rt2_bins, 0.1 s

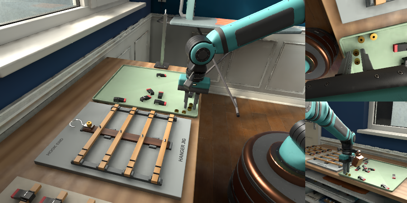R 648 95 28, 0 0 -100, 99 -11 0, 24. Base. Camera 738 764 467, 7 -83 -55, -99 -12 4

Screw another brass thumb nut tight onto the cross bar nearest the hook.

0 128 128 127 128 128 128 200 128 128 128
